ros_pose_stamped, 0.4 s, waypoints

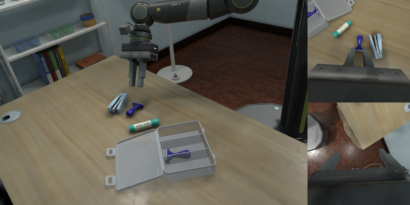R 598 3 302, 13 33 -94, 91 33 25, 110. L 537 392 78, 16 56 -81, 89 -44 -12, 21. Camera 355 1134 515, 15 -81 -56, -99 -9 -14
right_pose: {position: {x: 0.5979, y: 0.0027, z: 0.3022}, orientation: {x: -0.551, y: -0.815, z: -0.176, w: 0.037}}
right_gripper: {position: 0.1100}
left_pose: {position: {x: 0.5372, y: 0.3922, z: 0.0782}, orientation: {x: -0.817, y: -0.489, z: -0.223, w: 0.208}}
left_gripper: {position: 0.0212}

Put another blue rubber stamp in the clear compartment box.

right_pose: {position: {x: 0.5969, y: 0.0035, z: 0.3027}, orientation: {x: -0.551, y: -0.815, z: -0.176, w: 0.036}}
left_pose: {position: {x: 0.5501, y: 0.4290, z: 0.0186}, orientation: {x: -0.818, y: -0.488, z: -0.223, w: 0.207}}
